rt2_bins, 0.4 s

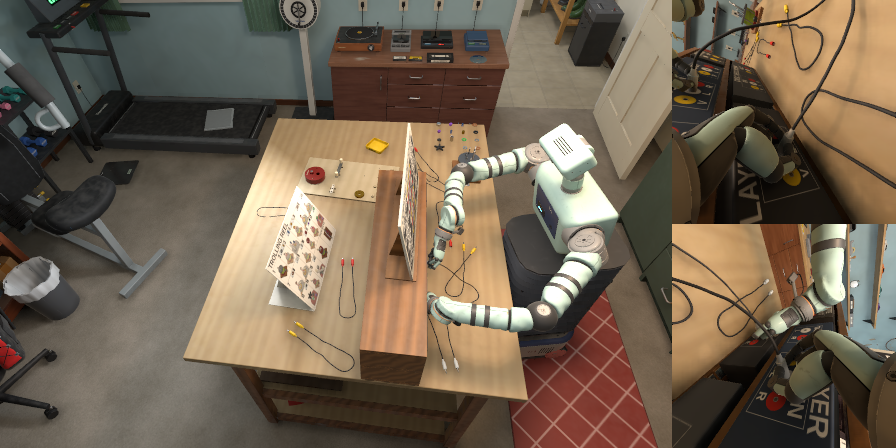R 620 142 162, 48 -7 -88, 17 99 1, 0, tips 19 33 90, 15 53 91, 5 38 53. L 649 264 42, 36 -7 -93, 20 98 1, 0, tips 18 -31 88, 16 -49 92, 5 -38 53. Base. Camera 941 992 1413, 1 -65 -76, -100 6 -6

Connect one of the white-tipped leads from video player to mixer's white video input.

0 126 127 128 127 129 127 247 128 115 135 125 141 134 128 128 128 125 130 128 128 128 129 246 129 140 133 126 114 135 128 128 128 128 128 128
